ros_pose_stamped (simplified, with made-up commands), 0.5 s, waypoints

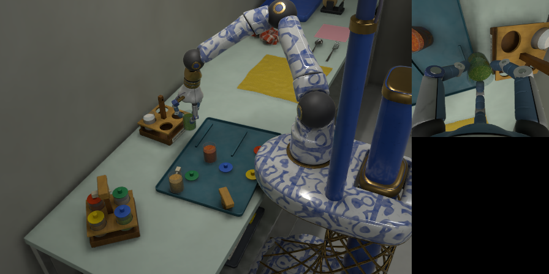R 548 -30 943, 18 2 -98, 78 -61 13, 43, tips 0 -30 145, 25 14 145, -26 14 145. Base. Camera -220 1063 1927, 42 -65 -63, -87 -49 -7
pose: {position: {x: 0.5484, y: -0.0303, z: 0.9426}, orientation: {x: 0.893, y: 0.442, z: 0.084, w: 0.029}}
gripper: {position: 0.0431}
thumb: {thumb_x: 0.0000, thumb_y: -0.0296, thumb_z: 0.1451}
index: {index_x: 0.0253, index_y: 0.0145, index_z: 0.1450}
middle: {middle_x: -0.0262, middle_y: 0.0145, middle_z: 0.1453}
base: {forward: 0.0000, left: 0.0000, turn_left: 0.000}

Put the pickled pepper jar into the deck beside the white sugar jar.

pose: {position: {x: 0.6686, y: -0.1020, z: 0.9680}, orientation: {x: 0.821, y: 0.566, z: 0.079, w: 0.017}}
gripper: {position: 0.0287}
thumb: {thumb_x: 0.0000, thumb_y: -0.0087, thumb_z: 0.1358}
index: {index_x: -0.0016, index_y: -0.0007, index_z: 0.1310}
middle: {middle_x: 0.0014, middle_y: -0.0009, middle_z: 0.1298}
